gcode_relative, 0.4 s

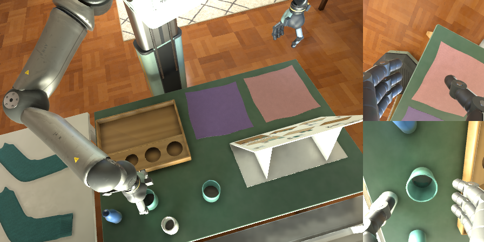R 466 -435 124, -1 0 -100, -94 34 1, 92, tips 0 -56 145, 23 54 147, 0 54 147, -23 54 147. L 273 451 155, 1 0 -100, 100 0 1, 68, tips 0 44 145, 23 -42 146, 0 -42 146, -23 -42 146. Base. Camera 733 -364 933, -45 22 -87, 57 82 -9

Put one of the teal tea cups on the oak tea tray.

T1 G91 G1 X8.9 Y0.5 Z-10.8 A0.0 B0.0 C0.0 S92.3
T2 G91 G1 X-0.3 Y-0.1 Z0.1 A0.0 B0.0 C0.0 S67.7
